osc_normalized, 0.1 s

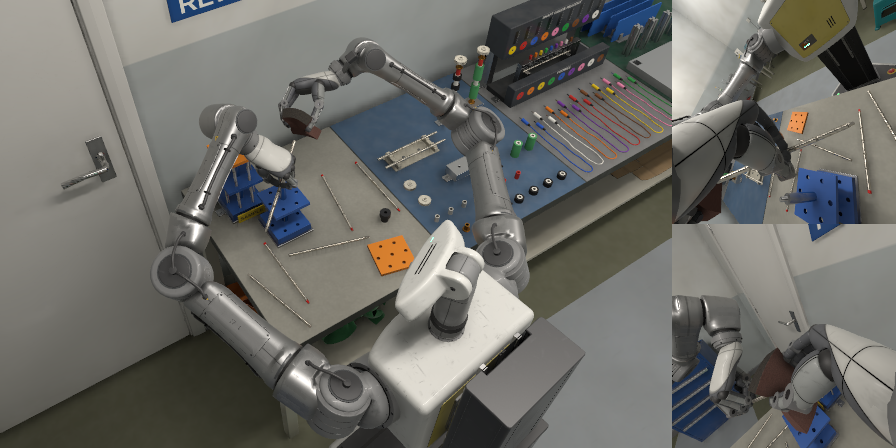R 665 -130 358, -43 73 -54, 86 51 0, 36, tips 13 19 135, 25 73 136, 7 71 136, -11 74 132. L 600 -26 263, 14 -24 -96, 86 50 0, 0, tips 18 -42 121, 19 -59 122, 7 -49 68, -11 -47 60. Base. Camera -240 538 1362, 47 -42 -78, -65 -76 1

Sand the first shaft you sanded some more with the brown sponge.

[0.003, -0.001, 0.013, 0.000, 0.000, 0.000, 0.59, 0.000, 0.000, 0.000, 0.000, 0.000, 0.000, 0.000, 0.000, 0.000, 0.000, 0.000, 0.000, -0.006, -0.001, 0.000, 0.002, 0.001, 0.014, 1.00, 0.000, 0.000, 0.000, 0.000, 0.000, 0.000, 0.000, 0.000, 0.000, 0.000, 0.000, 0.000, 0.000, 0.000, 0.000]
